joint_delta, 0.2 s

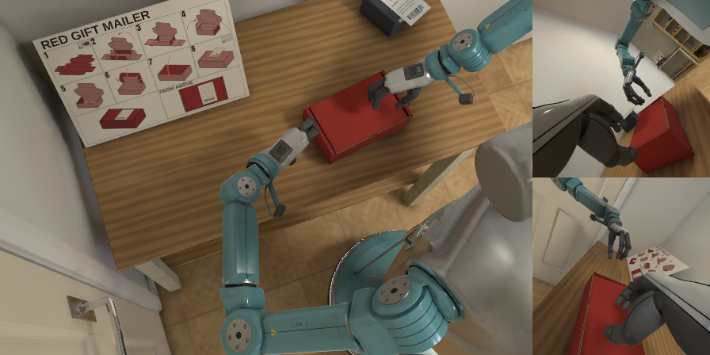R joints 115 49 -140 127 15 -15 81, 404 -116 900, 1 22 -98, 61 77 18, 39, tips 15 19 124, 21 73 125, 4 73 125. L joints 40 47 -48 100 119 -45 -74, 455 90 914, 13 -58 -80, -10 80 -59, 38, tips 15 -20 124, 21 -72 126, 4 -73 125. Torso joints 299. Base. Camera 170 458 2139, 21 -19 -96, -64 -77 1

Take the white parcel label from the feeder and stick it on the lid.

R380656591468379583461499t500503500i500497500m500498500 L612466413475421465588495t500495500i500503500m500501500 B500500500
